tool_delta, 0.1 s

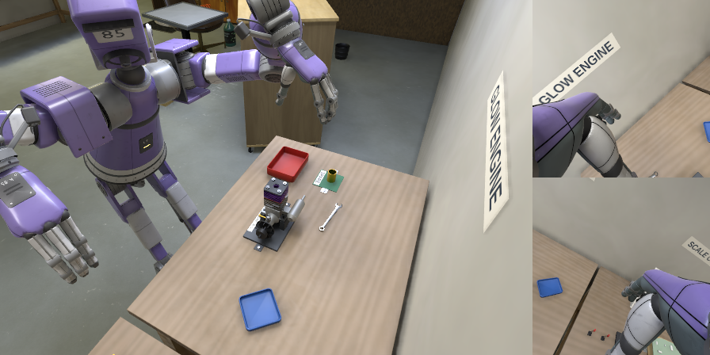R -311 411 298, 0 100 0, 79 0 -61, 96, tips 15 -12 123, 21 106 124, 4 106 125, -13 107 122. L 74 359 610, 0 100 0, -79 0 61, 96, tips 15 12 123, 21 -106 124, 4 -106 125, -13 -107 122. Base. Camera 796, 0 68 74, 100 1 0

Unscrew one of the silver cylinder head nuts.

R501500500 L499500500500500500498i498500500m500526496r500516500 B500500500
